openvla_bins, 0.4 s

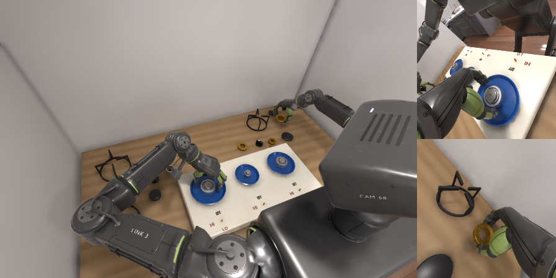R 398 -119 1141, -3 67 74, -59 -61 53, 52, tips 15 13 124, 23 80 125, 6 79 125, -10 42 56, -22 42 51. L -1 164 782, -3 67 75, -99 -14 8, 68, tips 15 -5 124, 24 -88 126, 6 -88 126, -10 -40 66, -21 -40 59. Base. Camera 799, 3 -67 -74

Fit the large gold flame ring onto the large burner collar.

103 120 72 129 123 123 98 128 128 128 128 128 128 128 128 128 128 129 128 128 128 128 98 98 127 128 118 118 154 128 124 128 128 132 128 128 133 128 128 128 128 128 128 128 128 128 128
